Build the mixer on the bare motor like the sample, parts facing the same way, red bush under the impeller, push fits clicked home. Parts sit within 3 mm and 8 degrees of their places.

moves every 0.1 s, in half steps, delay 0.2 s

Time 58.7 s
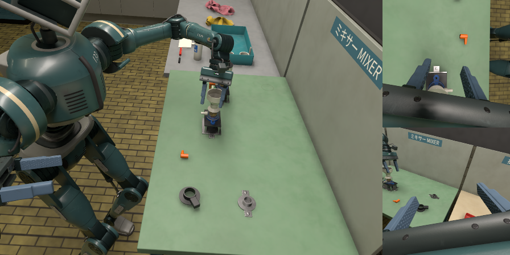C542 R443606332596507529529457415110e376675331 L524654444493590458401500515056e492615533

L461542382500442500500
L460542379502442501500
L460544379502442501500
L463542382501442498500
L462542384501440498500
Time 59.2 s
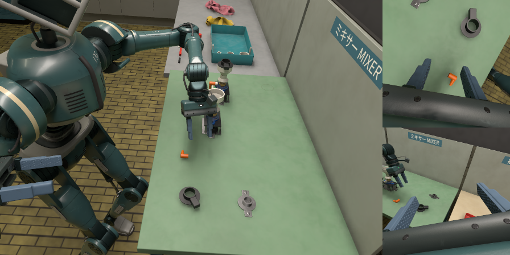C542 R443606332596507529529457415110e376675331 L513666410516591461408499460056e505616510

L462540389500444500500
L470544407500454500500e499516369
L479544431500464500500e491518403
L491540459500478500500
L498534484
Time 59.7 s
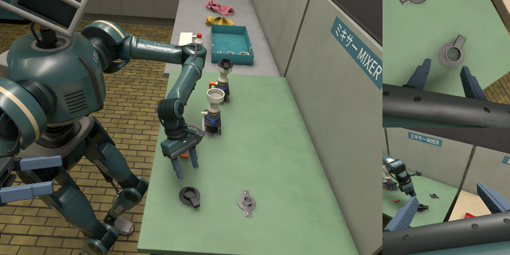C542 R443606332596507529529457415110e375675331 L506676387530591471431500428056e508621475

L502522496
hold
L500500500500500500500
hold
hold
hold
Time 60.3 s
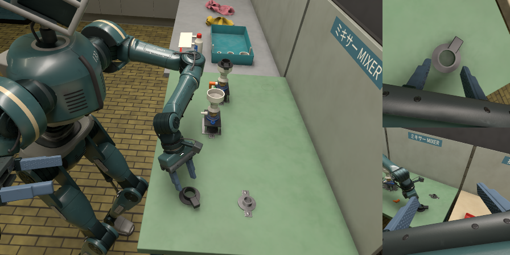C542 R443606332596507529529457415110e376675331 L506681384531591472433500425056e507624472

L503510493500490500500
L507520488500480500500
L513536484500480500500
L517542485500486500500
L514540488
L510526491
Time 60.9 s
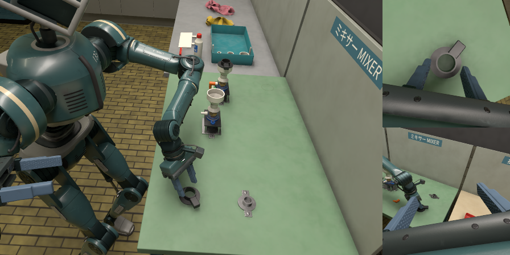C542 R443606332596507529529457415110e376675331 L509689381534591477444500417056e505628467

L506514496
hold
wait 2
L500500500500500500493
hold
L500500500500500500493
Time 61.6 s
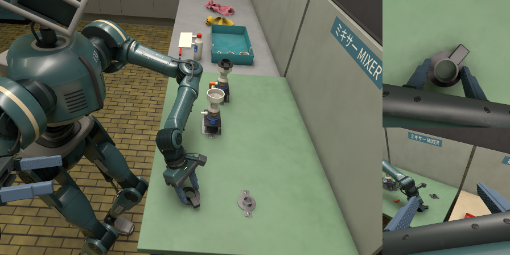C542 R443606332596507529529457415110e376675331 L510691381534591477444500417056e505630466

L500500500500500500493
hold
L500500500500500500493
hold
hold
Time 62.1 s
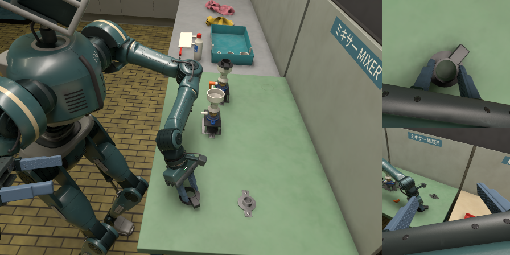C542 R443606332596507529529457415110e376675331 L510691381534591477444500417041e505630466

hold
L500500500500500500493
L500500500500500500504
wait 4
L500484500
L499466502
L501442509
L505424519500502500500
L510406539500506500500
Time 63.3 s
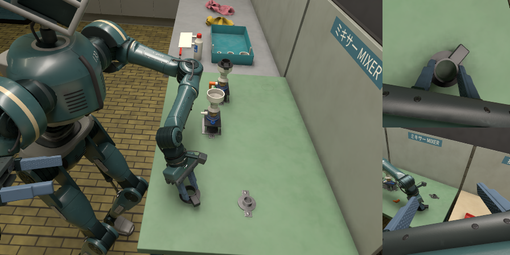C542 R443606332596507529529457415110e376675331 L509687381534591477444500417041e506627468

L515398558500510500500
L515392572500510500500
L516390576500512500500e505438585
L517394583502512501500
L519404593502514501500
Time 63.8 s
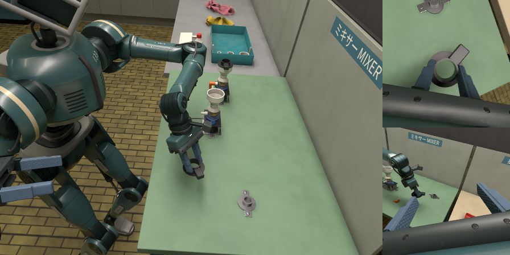C542 R443606332596507529529457415110e376675331 L513658396532591473437500422041e509613485

L523434610500516500500
L528464625500518500500
L529488632502520501500
L528498635502522501500
L526502633501520503500
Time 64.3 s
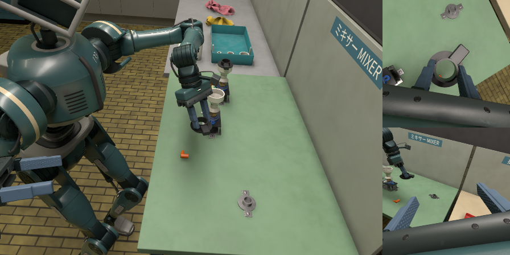C542 R443606332596507529529457415110e376675330 L518643426528591469426500432041e502609516

L528500635499520502500e416510621
L526500633500520500500
L525500632500520500500
L524502619502518501500
L521502600502516501500
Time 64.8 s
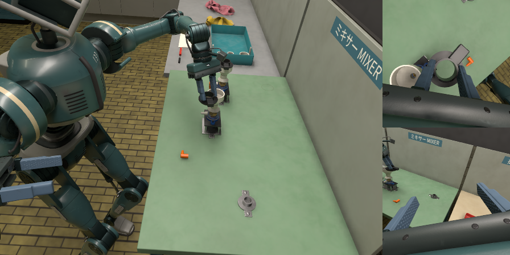C542 R443606332596507529529457415110e376675330 L525643460522591464415500447041e480613545

L514500569501512498500
L509500545
L504500521500502500500
L501500507502502501500
hold
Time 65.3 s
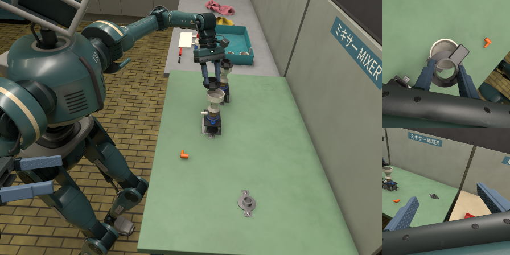C542 R443606332596507529529457415110e376675330 L528643477519591463411500455041e470614552

hold
L508502486
L514506473
L518512462
L519512460
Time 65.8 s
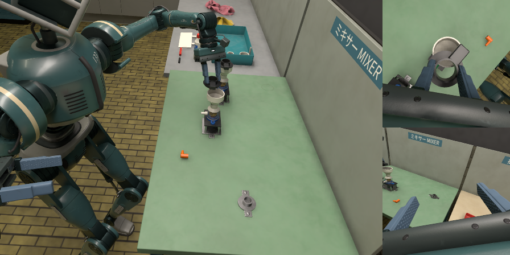C542 R443606332596507529529457415110e375675330 L529643476519591463411500455041e473614551

L514516473
L505522489
L499522497500500500500
L500518500
L500510500
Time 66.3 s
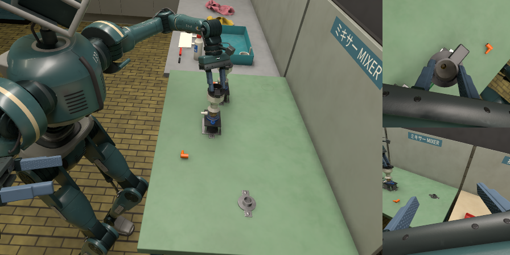C542 R443606332596507529529457415110e376675330 L532648469518591463411500455041e477615548

hold
L500506500
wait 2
L503512499
L503520499
L503528499502500501500
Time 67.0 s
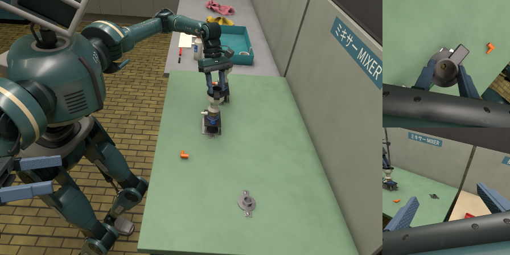C542 R443606332596507529529457415110e376675330 L532649469519591463411500455041e477615548

L504534500
L504536500503500503500
hold
hold
L503528499
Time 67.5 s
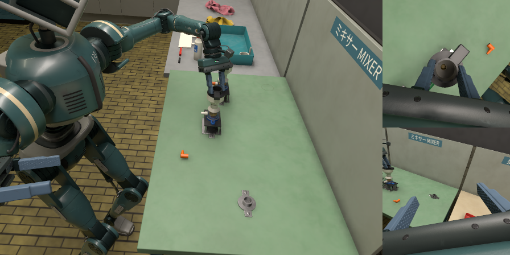C542 R443606332596506529529457415110e376675330 L532649469519591463411500455041e477615548

L501520498
L501510498
L498500499502500501500
L498494499
L500490500
hold
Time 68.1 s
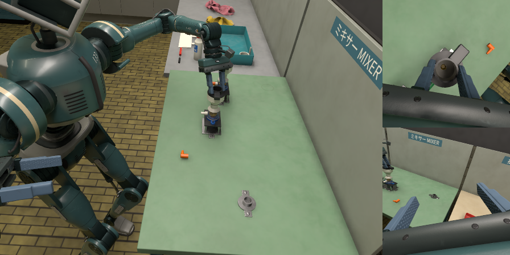C542 R443606332596507529529457415110e376675330 L532649469519591464411500455041e477615547

hold
hold
L500494500
L500490500
L501486498
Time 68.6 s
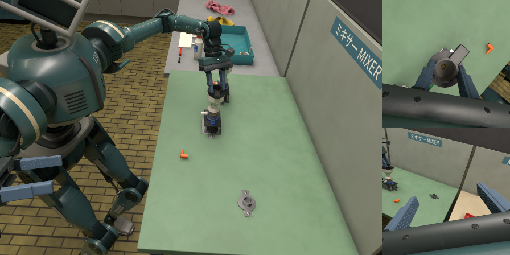C542 R443606332596507529529457415110e376675330 L532647469519591464411500455041e478615547

L501488498
hold
hold
hold
L500508500
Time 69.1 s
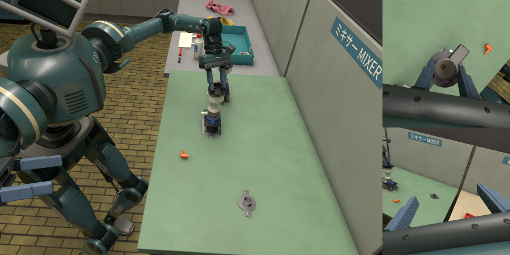C542 R443606332596507529529457415110e376675330 L532645469519591464411500455041e478614547

L500518500
L500524500
L502524501
L502526501e497498501
L503526499e500500500
L505534498502502501500e502504501
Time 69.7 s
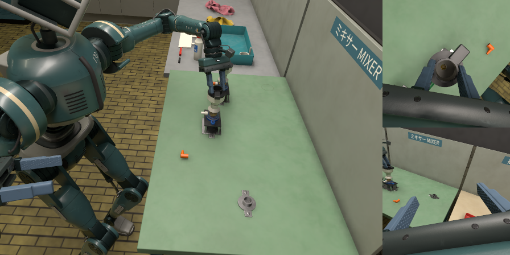C542 R443606332596506529529457415110e376675331 L532649469519591464411500455041e478615547

L505540498e503506499
hold
L505540498
L505540498503500503500
hold
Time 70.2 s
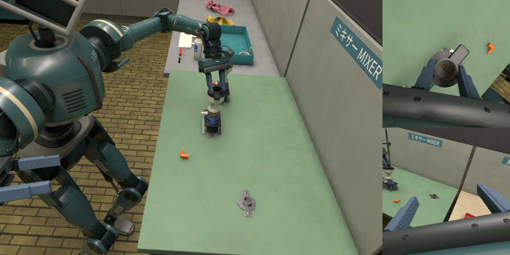C542 R442606332596506529529457415110e376675331 L532649469519591463411501455041e477614548

hold
L503532497
L503524499503500503500
L503514499
L501504498
L501498498500500500500
L501494498
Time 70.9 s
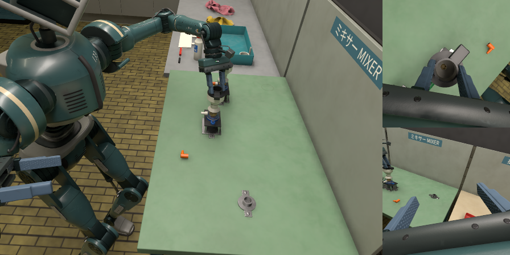C542 R443606332596507529529457415110e376675331 L532649469518591464411500455041e478614547

L501492498
hold
hold
hold
L500496500
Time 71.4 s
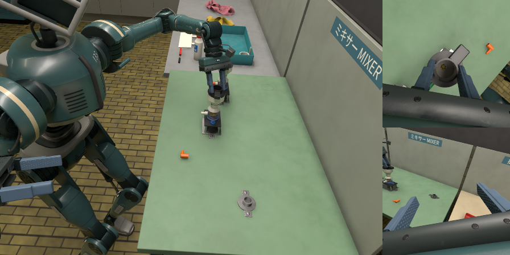C542 R443606332596507529529457415110e376674331 L532648469518591463411500455041e478614547

L501490498
L501486498
L501488498
L502492501
hold
hold
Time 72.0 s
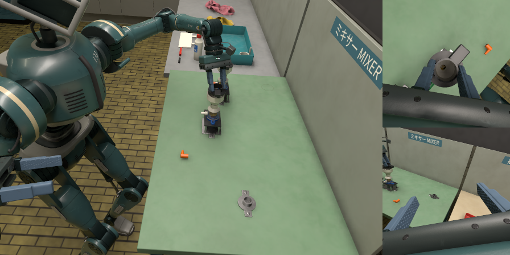C542 R443606332596507529529457415110e376674331 L532645468518591463411500455041e478614547

hold
L500508500
L500516500
L500522500
L500522500
L500522500
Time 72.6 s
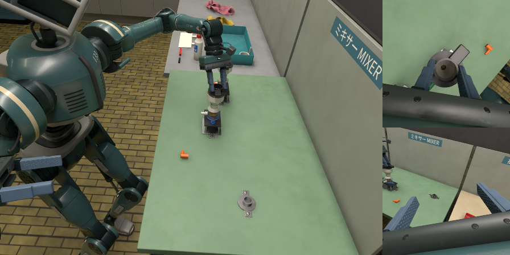C542 R443606332596507529529457415110e376674331 L533647468518591463411500455041e478614547

L500530500503500503500
L500538500
L500546500
L499552502
L501558503507502509500
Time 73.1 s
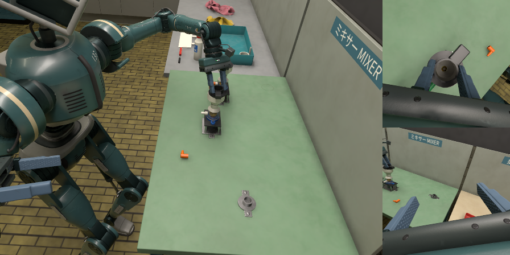C542 R443606332596506529529457415110e376675331 L533648468522590462411502455041e477614548

L499558502
hold
hold
L497548501
L497540501
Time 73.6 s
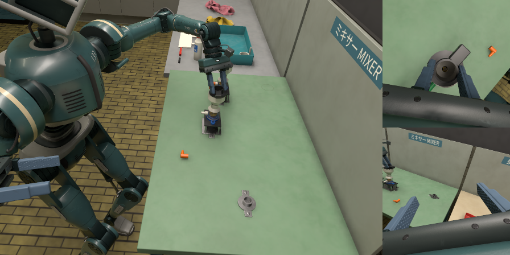C542 R442606332596506529529457415110e376675331 L534648468523590462411504455041e477615548

L496528500
L494516500
L494508498501500509500
L499500497
hold
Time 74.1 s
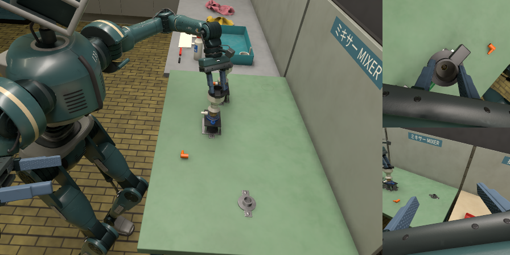C542 R443606332596507529529457415110e376675331 L533648469519591464411500455041e478615547

hold
hold
L500498500500500500511
hold
hold
hold
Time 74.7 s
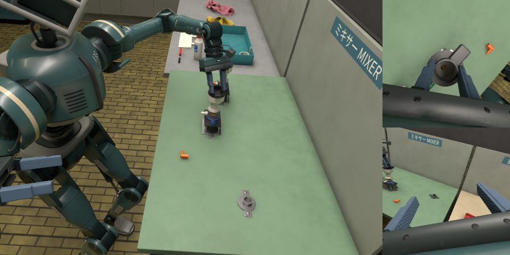C542 R443606332596507529529457415110e376674331 L533648469518591463411500455046e478614547

hold
hold
L499488502
L498474504
L498456506
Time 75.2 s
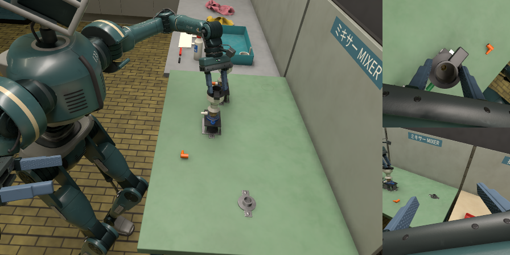C542 R443606332596507529529457415110e376674331 L533648469518591464411500455052e478614547

L499448513
L504452532
L510462554
L515466578
L519466595
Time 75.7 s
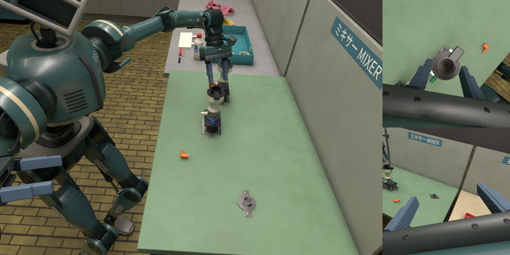C542 R443606332596507529529457415110e376674331 L533636475518591463411500455052e477612548

L519468595
L516474581
L512482555
L508488534
L504494517
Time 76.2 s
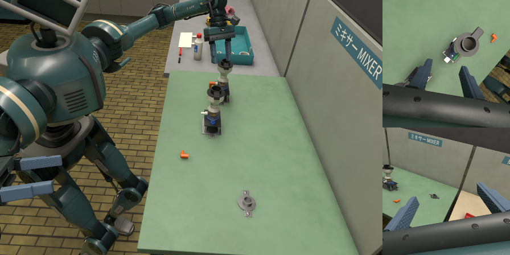C542 R443606332596507529529457415110e376675331 L537628496518591463411500455052e470612552

L501498507
hold
hold
R514506504501498503460
R531514509501498503460
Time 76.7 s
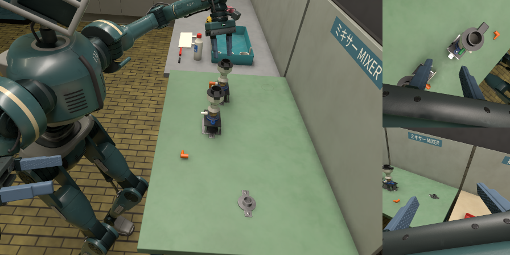C542 R443606332596507529529457415110e376675331 L537627499518591464411500455052e470612552

R558524518502496505461
R581532525503492508500
R603540535504490510500
R614546544506490511500
R613550561506490511500
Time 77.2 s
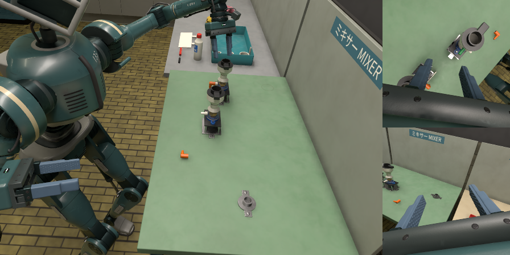C542 R457611337594511533535460415073e378674330 L537627499518591464411500455052e470612552

R606548573506490511500
R598544587504490510500e563496485
R589542598504490510500e577504498
R579538611504490510500e585510514
R569536618504492510500e588514528
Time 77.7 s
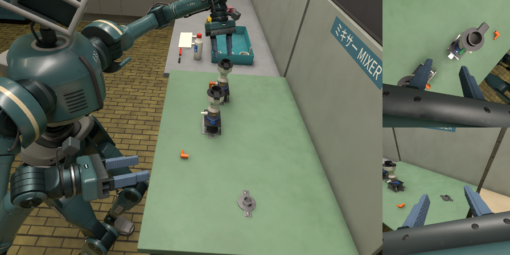C542 R484623355589518543546468417065e391673326 L537627499518591464411500455052e470612552

R560536621505492509500e586520543
R551538626505490509500e583526557
R536540630504490510500e571526569
R522542633504490510500
R508546636506490511500
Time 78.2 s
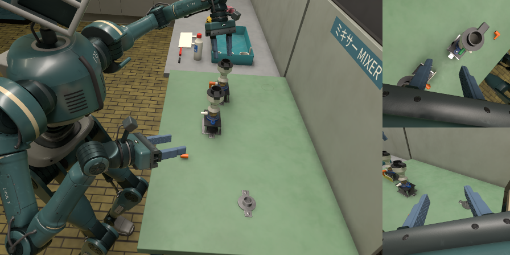C542 R501634390582524552557476421065e412678338 L537627499518591464411500455052e470612552

R502550633505488513500
R508550631505488513500
R520548628505488513500
R536550626507486514500
R550548619507486514500
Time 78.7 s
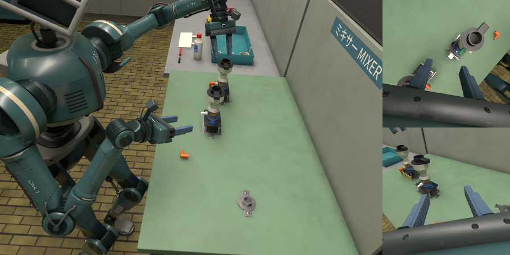C542 R503647425574530561566487426065e421684359 L537627499518591464411500455052e470612552

R561548613506488511500
R564548605506490511500e544484571
R559548588505492509500e535484560
R549548569504494506500e526484546
R541548552503496503500
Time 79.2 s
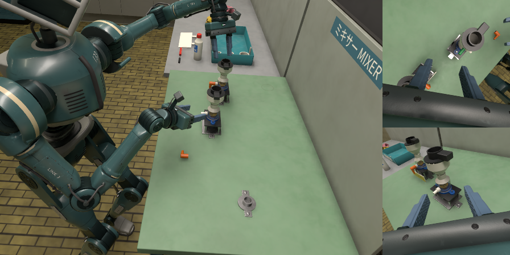C542 R517659453563534570574498433065e431681377 L537627499518591464411500455052e470612552

R537550542e520486515
R528542527e520486498
R521532517e517490496
R510518507
R504506502
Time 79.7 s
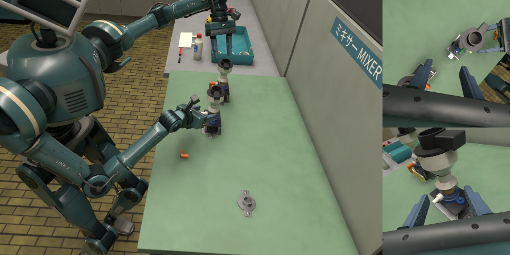C542 R525670463561534571576500435065e436677381 L537627499518591464411500455052e470612552

hold
hold
R509504510
R519508521
R526510531e525478517
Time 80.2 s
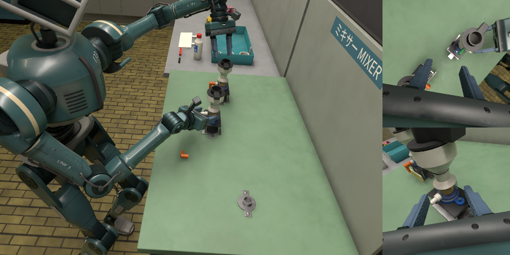C542 R527672465562534571576500434065e437677382 L537627499518591464411500455052e470612552

R529512534e531472513
R526512531e531472509
R521510522e523478507
R511506511500502500500e512488503
Re504496502
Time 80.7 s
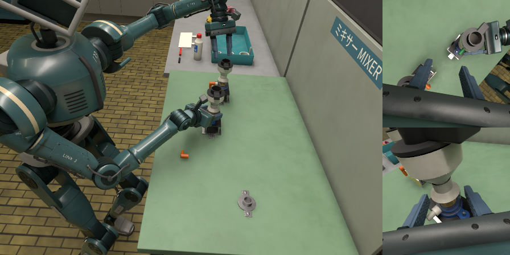C542 R533674472562534571576500435065e444671385 L537627499518591464411500455052e470612552

hold
hold
R501500498500500500460
R501500498500500500460
R500500500500500500460
R500500500500500500460
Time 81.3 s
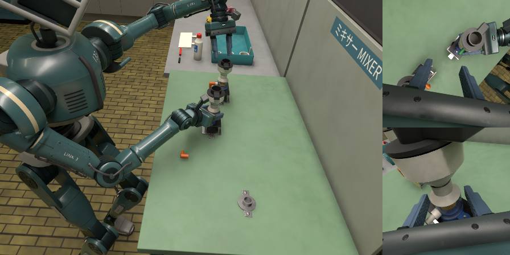C542 R534675473562534571575500434055e444670385 L537627499518591464411500455052e470612552

R500500500500500500490
R500500500500500500490
R500500500500500500490
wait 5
R500490500
R500482500e510490491
Re514488488
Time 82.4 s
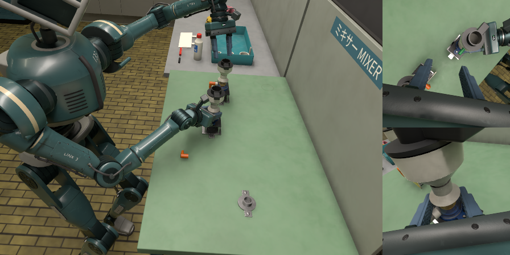C542 R534674473562534571575500434048e444670385 L537627499518591464411500455052e470612552

R502490501
R502496501
R502506501
R502516501500500500500
R502524501
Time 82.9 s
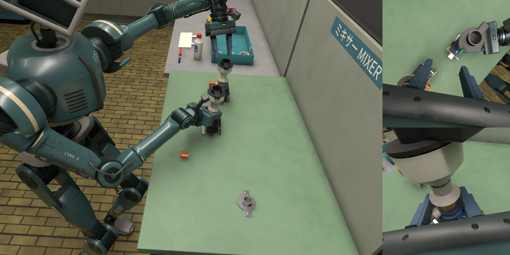C542 R534674473562534571575500434048e445669384 L537627498518591464411500455052e470612552

R504528502497500503500
R504534500
R504536500
hold
hold
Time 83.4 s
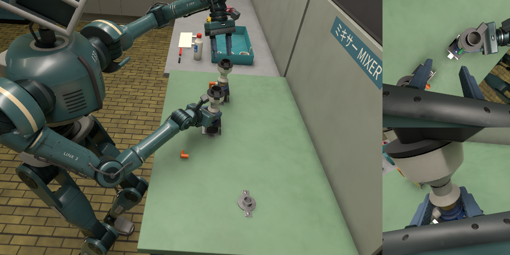C542 R534675473562533571575500434048e445669384 L537627498518591464411500455052e470612552

R504528500
R502520501498500504500
R502510501499500502500
R500500500
R500494500
R500490500500500500500
hold
